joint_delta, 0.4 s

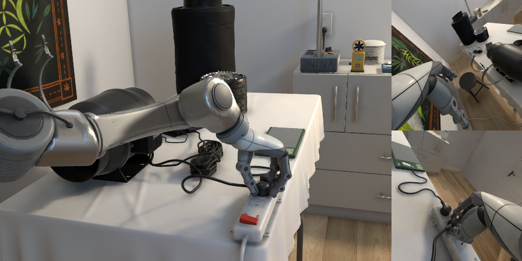R joints 36 47 -3 42 19 -53 43, 673 -775 787, 7 -1 -100, 56 -82 5, 18, tips 15 31 133, 27 67 136, 6 65 135, -11 61 131. L joints 104 39 -78 110 70 -86 95, 636 -43 1140, 0 0 -100, -100 0 0, 104, tips 9 10 133, 25 -112 135, 6 -113 135, -11 -113 131. Torso joints 697. Camera -156 -943 1184, 89 33 -31, 33 -94 -5

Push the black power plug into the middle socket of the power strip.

R494504506523499485502485t505539482i495476490m500488494 L499503500505499500502500
